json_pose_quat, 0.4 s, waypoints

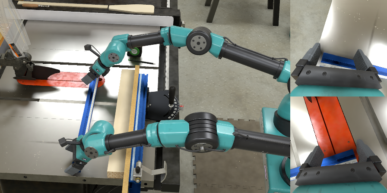R 959 -258 26, 66 -1 -75, -12 -99 -9, 94. L 915 268 27, 64 5 -77, 21 -97 11, 94. Camera 522 1397 1350, 8 -76 -65, -99 -13 3
{"right": {"position": [0.959, -0.258, 0.026], "rotation": [0.022, -0.934, 0.072, -0.349], "gripper": 0.094}, "left": {"position": [0.915, 0.268, 0.027], "rotation": [0.014, 0.933, 0.120, 0.339], "gripper": 0.094}}

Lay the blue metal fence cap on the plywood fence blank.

{"right": {"position": [0.958, -0.242, 0.026], "rotation": [0.025, -0.934, 0.072, -0.348]}, "left": {"position": [0.915, 0.255, 0.029]}}
